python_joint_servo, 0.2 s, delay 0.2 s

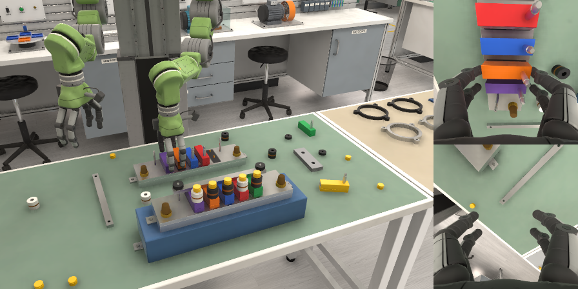R joints 2 -26 82 54 56 -143 84, 467 -217 164, 0 -1 -100, 87 -50 0, 93, tips 18 -55 146, 18 55 146, -18 54 146, -18 -54 147. L joints -24 -6 47 60 45 -126 -101, 473 27 58, 0 0 -100, 98 18 0, 75, tips 18 46 146, 18 -45 147, -18 -54 146, -18 54 147. Torso joints 771. Base. Camera 1433 -18 680, -84 16 -52, 19 98 0
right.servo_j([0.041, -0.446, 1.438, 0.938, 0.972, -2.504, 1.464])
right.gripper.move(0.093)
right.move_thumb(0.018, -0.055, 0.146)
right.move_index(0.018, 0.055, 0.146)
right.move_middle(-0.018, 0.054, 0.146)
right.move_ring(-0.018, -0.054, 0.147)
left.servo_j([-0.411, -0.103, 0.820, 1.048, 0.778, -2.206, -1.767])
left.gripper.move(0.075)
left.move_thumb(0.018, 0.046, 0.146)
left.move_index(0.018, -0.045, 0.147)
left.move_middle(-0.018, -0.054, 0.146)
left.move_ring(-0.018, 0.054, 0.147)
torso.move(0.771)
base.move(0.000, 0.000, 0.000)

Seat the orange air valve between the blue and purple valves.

right.move_thumb(0.018, -0.054, 0.146)
right.move_middle(-0.018, 0.055, 0.146)
right.move_ring(-0.018, -0.055, 0.147)
left.servo_j([-0.410, -0.099, 0.803, 1.048, 0.764, -2.184, -1.780])
left.gripper.move(0.061)
left.move_thumb(0.019, 0.039, 0.145)
left.move_index(0.018, -0.033, 0.146)
left.move_middle(-0.018, -0.054, 0.147)
left.move_ring(-0.018, 0.055, 0.147)
